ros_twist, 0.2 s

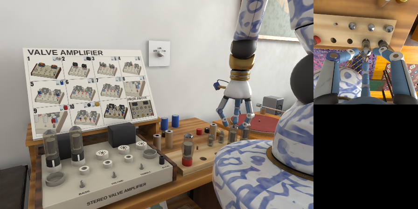R 344 -98 923, 0 0 -100, -45 -89 0, 40, tips 0 -28 146, 24 14 147, -25 14 147. Base. Camera -84 456 1151, 84 -48 -25, -49 -87 1

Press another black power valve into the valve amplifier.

twist: {linear: {x: -0.001, y: -0.001, z: -0.074}, angular: {x: 0.00, y: 0.00, z: 0.00}}
gripper: {position: 0.039}
thumb: {thumb_x: 0.000, thumb_y: 0.000, thumb_z: 0.000}
index: {index_x: 0.000, index_y: 0.000, index_z: 0.000}
middle: {middle_x: 0.000, middle_y: 0.000, middle_z: 0.000}
cmd_vel: {linear: {x: 0.000, y: 0.000}, angular: {z: 0.00}}
